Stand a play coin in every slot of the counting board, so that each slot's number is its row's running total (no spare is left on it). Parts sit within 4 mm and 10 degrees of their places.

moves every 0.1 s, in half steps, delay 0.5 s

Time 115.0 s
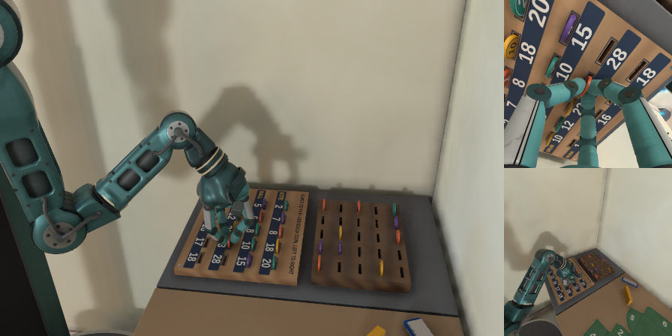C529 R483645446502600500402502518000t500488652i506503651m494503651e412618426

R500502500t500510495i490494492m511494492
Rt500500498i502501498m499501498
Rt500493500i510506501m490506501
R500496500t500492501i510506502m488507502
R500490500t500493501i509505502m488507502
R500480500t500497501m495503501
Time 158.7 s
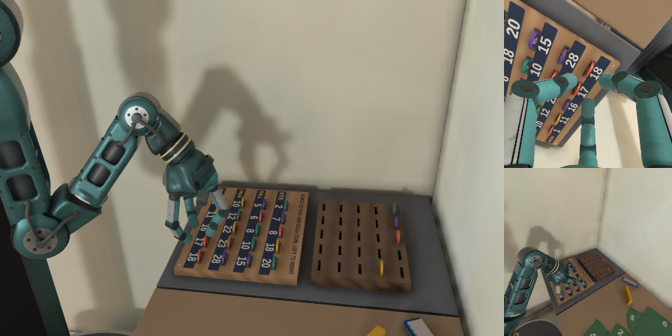C529 R470632436502600500402502518032t500476652i521512652m479512652e405619423

hold
hold
hold
hold
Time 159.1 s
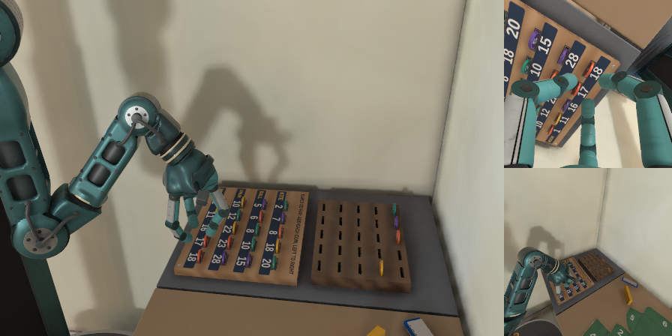C529 R470632436502600500402502518032t500476652i521512652m479512652e405619423

done
